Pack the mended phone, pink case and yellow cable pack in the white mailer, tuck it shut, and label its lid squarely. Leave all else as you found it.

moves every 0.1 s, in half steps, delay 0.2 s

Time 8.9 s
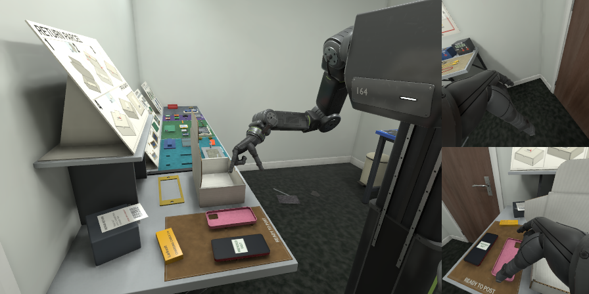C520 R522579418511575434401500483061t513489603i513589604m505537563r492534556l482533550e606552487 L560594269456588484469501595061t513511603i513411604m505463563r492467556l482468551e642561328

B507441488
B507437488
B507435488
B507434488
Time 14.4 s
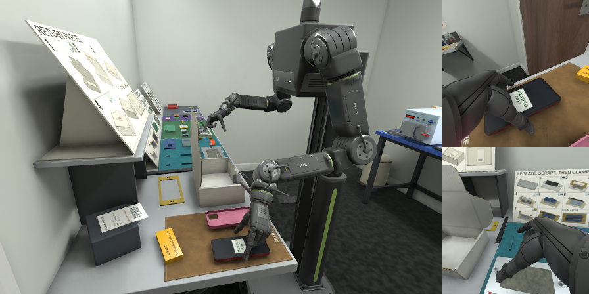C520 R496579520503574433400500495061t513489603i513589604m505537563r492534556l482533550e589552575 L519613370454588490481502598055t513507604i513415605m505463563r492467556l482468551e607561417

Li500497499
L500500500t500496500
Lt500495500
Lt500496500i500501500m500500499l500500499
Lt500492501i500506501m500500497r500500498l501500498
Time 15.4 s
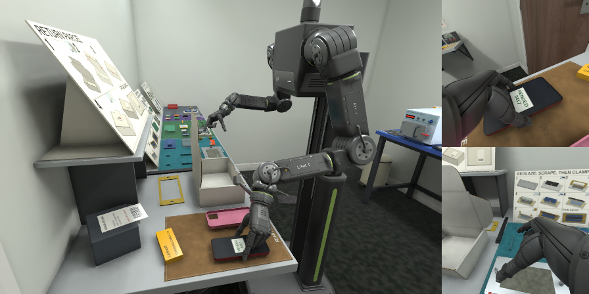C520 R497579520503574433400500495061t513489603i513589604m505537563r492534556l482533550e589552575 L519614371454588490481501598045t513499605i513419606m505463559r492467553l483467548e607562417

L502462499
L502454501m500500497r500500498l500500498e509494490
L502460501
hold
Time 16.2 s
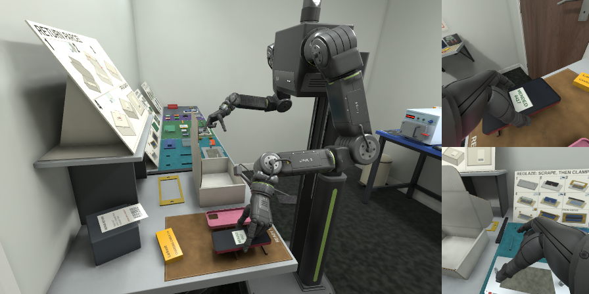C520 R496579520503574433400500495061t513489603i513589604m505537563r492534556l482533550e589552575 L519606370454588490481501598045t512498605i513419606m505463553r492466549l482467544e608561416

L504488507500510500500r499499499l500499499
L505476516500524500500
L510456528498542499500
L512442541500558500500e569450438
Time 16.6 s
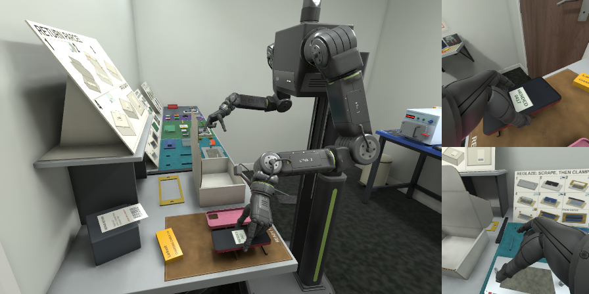C520 R496579520503574433400500495061t513489603i513589604m505537563r492534556l482533550e589552575 L519606371454588491484501599045t513498605i513419606m505462553r492465548l482466544e610560415

L510434555500570500500e575434420
L505434571500578500500e566426409
L491446596500578500500t500492500r500499499e540436416
L478462619502578501500e514452427
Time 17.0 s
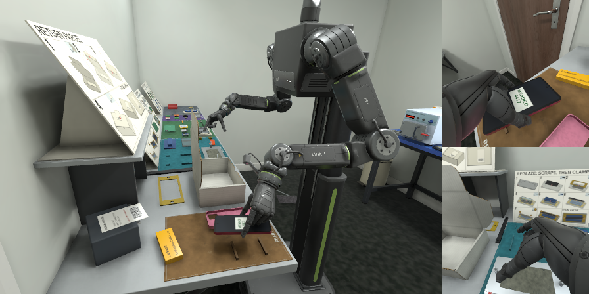C520 R497579520503574433400500495061t513489603i513589604m505537563r492534556l482533550e589552575 L520597378454588505515502599045t513498605i513419606m505462553r491465547l482465543e621551404

L465478634502574501500e487476441
L459490640502570501500e465492451
L454494643502566501500e448506459
L452496642502566501500e433514465
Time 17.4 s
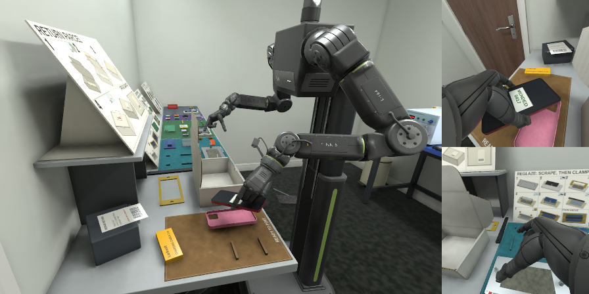C520 R497579520503574433400500495061t513489603i513589604m505537563r492534556l482533550e589552575 L517591397460589523553502585045t512498604i513419606m505462553r491464547l482465543e621546394

L452498642502566501500e421520470
L452498644502566501500e411522477
L452498644502564501500e401524482
L452500642502564501500
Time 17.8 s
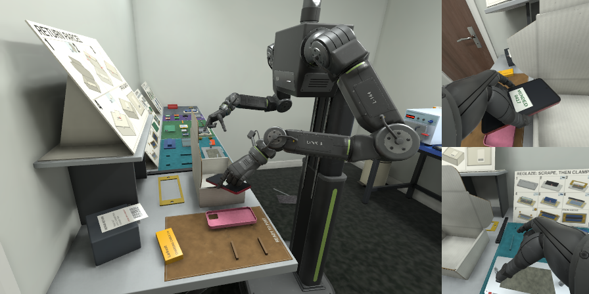C520 R497579520503574433400500496061t513489603i513589604m505537563r492534556l482533550e589552575 L509591420470589536579502561045t512498604i513419606m505462553r491464547l482465543e610549390

L454520628500556500500
L458542610500548500500
L466570582
L475588553502518501500
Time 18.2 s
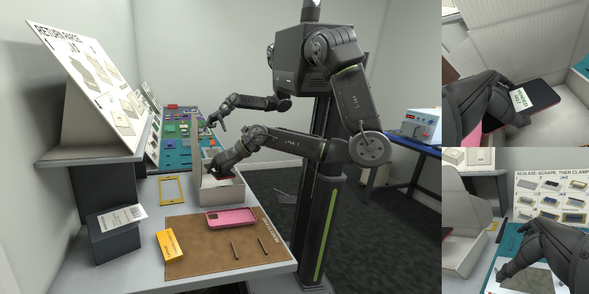C520 R496579520503574433400500496061t513489603i513589604m505537563r492534556l482533550e589552575 L502593442484589543595502532045t512498604i513419606m505462553r491464547l482465543e594554391

L486588531
L493578517
L496562507
L499550502t501494501i500505501
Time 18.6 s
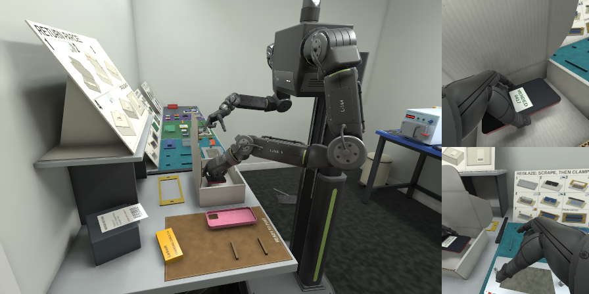C520 R496579520503574433400500496061t513489603i513589604m505537563r492534556l482533550e589552575 L498606451489588545598501522045t512498604i513419606m505462553r491464547l482465543e589558397

Lt500498500i500502500
L502516501t500501500i500499500
Lt500501500i500499500
Lt500502500i500498500
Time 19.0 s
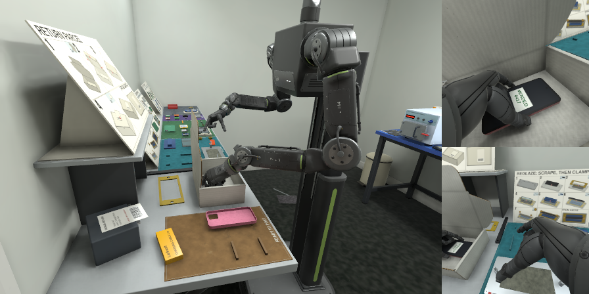C520 R496579520503574433400500496061t513489603i513589604m505537563r492534556l482533550e589552575 L497614451489588546598501521046t512499605i513418606m505462553r491464547l482465543e589559399

Lt500503500i500498499
Lt500503500i500497499
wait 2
Lt500503500m500501502r500500501l500500501
Lt500504500m500501506r500501505l500501503
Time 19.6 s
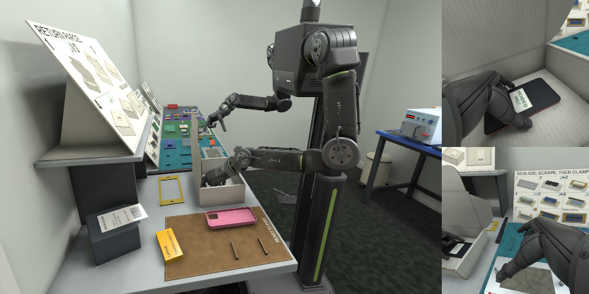C520 R496579520503574433400500495061t513489603i513589604m505537563r492534556l482533550e589552575 L497615451489588546598502521051t512503604i513416605m505462553r491464547l482465543e589559399

Li500499500m500502506r500501504
Lm500500506l501501504
Lm500500504r500502503l500500503
Li500499500
Lr500501503
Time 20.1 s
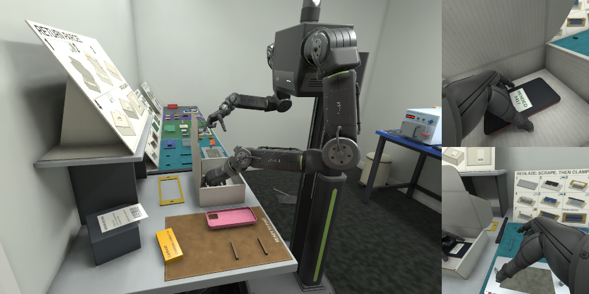C520 R496579520503574433400500495061t513489603i513589604m505537563r492534556l482533550e589552575 L497614451489588546598502521054t512507604i513415605m505464560r492466551l482467547e589559399

Lm500500501l500500501
L501496498
L501478498r500499501
L503456497
L507424492
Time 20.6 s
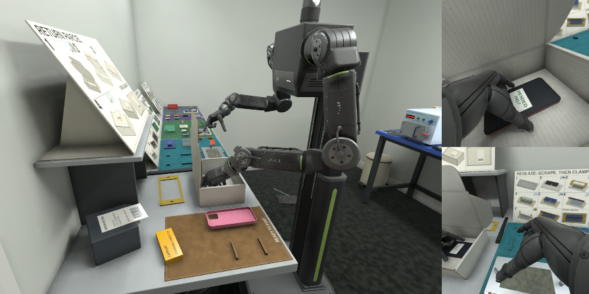C520 R496579520503574433400500495061t513489603i513589604m505537563r492534556l482533550e589552575 L497614451489588546598501521054t512507604i513415605m505464562r492467555l481466549e589559399

L514400481500496500500t500503499i500497499e513478458
L527394454501482502500t500504499i500496499
L539408426501464502500i500496499
L550438400503444505500
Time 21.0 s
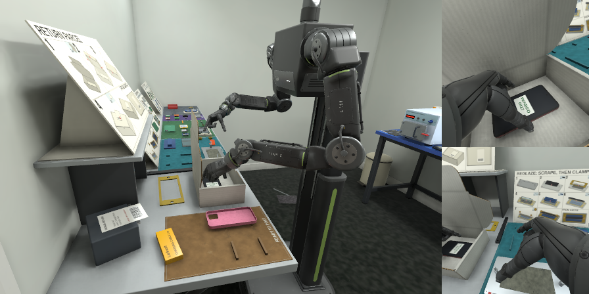C520 R496579520503574433400500495061t513489603i513589604m505537563r492534556l482533550e589552575 L498602449488588545597502523056t512508604i513415605m505464562r492466555l481466549e591556394

L552466384503430505500
L555486375505420506500
L556496371502416507500t501500500e610490570
L557502369502414507500
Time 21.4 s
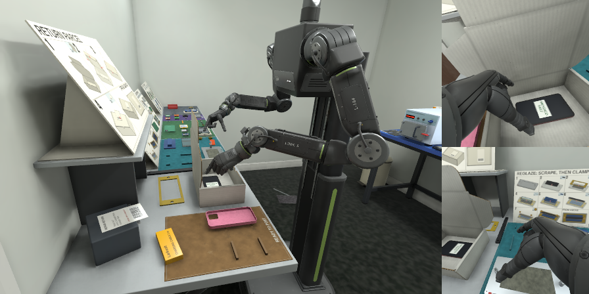C520 R496579520503574433400500495061t513489603i513589604m505537563r492534556l482533550e589552575 L505592434473587541587503550060t512510603i513412604m505464562r492466555l481466549e608554396

L555506370500414506500
L548512385503416505500
L538522403503416505500e524520612
L525536432501418504500e494528603
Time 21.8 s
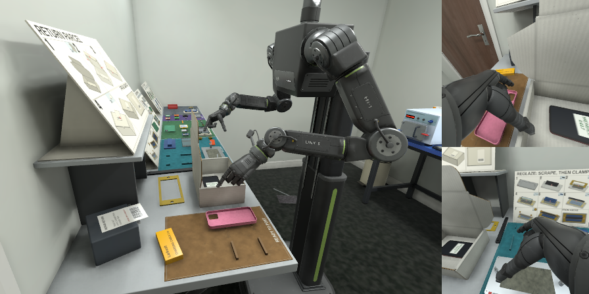C520 R497579520503574433400500495061t513489603i513589604m505537563r492534556l482533550e589552575 L513592413454585527555504583060t513510603i513412604m505464562r492466555l481466549e621553409

L509548459501422504500e465534586
L498556480501426504500e446538565
L490558493503430505500e434536551
L488550498501440504500e436532545
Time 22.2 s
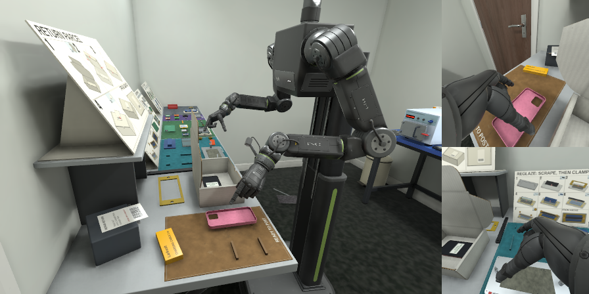C520 R497579520503574433400500496061t513489603i513589604m505537563r492534556l482533550e589552575 L516597402445583506515503599060t513510603i513412604m505464562r492466555l481466549e618558423

L489540501501452502500e445524542
L493524502501470502500
L498512501
L502504501500494500500
